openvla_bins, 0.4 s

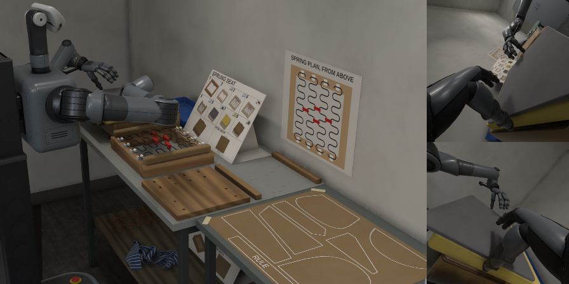R -361 -164 2567, -19 66 73, -36 -73 58, 89, tips 17 -6 124, 28 100 125, 6 100 125, -13 40 66. L -493 -270 2790, 62 75 23, -63 30 72, 90, tips 17 6 124, 28 -100 125, 6 -100 125, -17 -100 121. Base. Camera 960, 1 -93 -38

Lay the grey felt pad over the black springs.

124 126 135 128 128 128 237 128 128 128 128 128 128 128 128 128 128 128 128 132 132 122 128 128 128 238 128 128 128 128 128 128 128 128 128 128 128 128 128 128 128
